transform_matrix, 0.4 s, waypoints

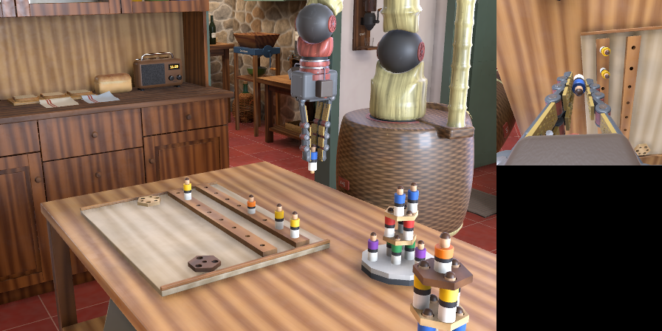R 447 317 201, 1 0 -100, 98 19 1, 18. Base. Camera 981 1478 537, -30 -91 -28, -95 32 -2
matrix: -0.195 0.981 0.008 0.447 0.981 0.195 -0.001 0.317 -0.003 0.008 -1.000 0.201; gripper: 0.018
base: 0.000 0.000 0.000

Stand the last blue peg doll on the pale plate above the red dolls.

matrix: -0.447 0.895 0.000 0.388 0.895 0.447 0.006 0.456 0.005 0.003 -1.000 0.238; gripper: 0.000
